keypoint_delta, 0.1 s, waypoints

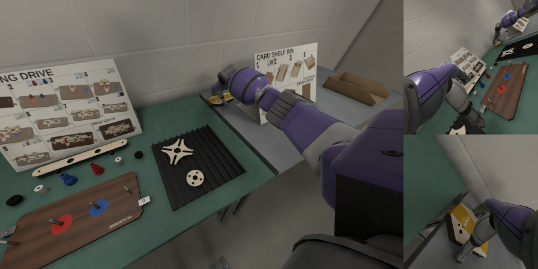R 104 412 679, 31 93 21, -52 -2 86, 96, tips 15 -11 123, 21 106 124, 4 106 126, -12 106 122. L -468 255 -29, 7 94 34, -17 34 -92, 96, tips 15 10 123, 21 -102 125, 4 -104 125, -13 -104 121. Base. Head -34 46. Camera 1288, 0 72 70, 100 0 0

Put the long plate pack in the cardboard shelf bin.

R500500500498500504503500496t500507502i500500500m500495500r500496500 L500500500501500499501501500t500500501i500498500m500500500r500499500 B500499500 E504499
